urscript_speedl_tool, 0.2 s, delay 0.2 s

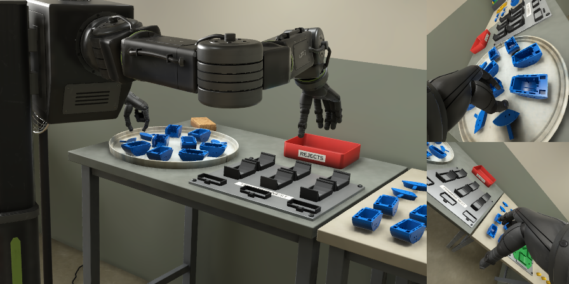R 217 301 1200, 0 100 0, 58 0 81, 81, tips 13 -10 103, 18 89 104, 3 90 105, -11 90 102, -24 88 86. L -216 481 1827, 4 100 -1, -100 4 2, 15, tips 13 -19 104, 13 -59 105, 5 -36 62, -8 -34 55, -18 -33 50. Base. Camera 553, 1 27 96, 100 -4 0

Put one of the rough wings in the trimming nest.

speedl(in_tool([0.000, 0.000, 0.000, 0.00, 0.00, 0.00]), a=5) # right
rq_move(0) # right
set_thumb([0.000, 0.000, 0.000]) # right
set_index([0.000, 0.000, 0.000]) # right
set_middle([0.000, 0.000, 0.000]) # right
set_ring([0.000, 0.000, 0.000]) # right
set_little([0.000, 0.000, 0.000]) # right
speedl(in_tool([-0.024, 0.015, 0.018, 0.00, 0.00, 0.04]), a=5) # left
rq_move(181) # left
set_thumb([0.000, 0.000, 0.000]) # left
set_index([0.000, 0.000, 0.000]) # left
set_middle([0.000, 0.000, 0.000]) # left
set_ring([0.000, 0.000, 0.000]) # left
set_little([0.000, 0.000, 0.000]) # left
set_base([0.000, 0.000, 0.00])
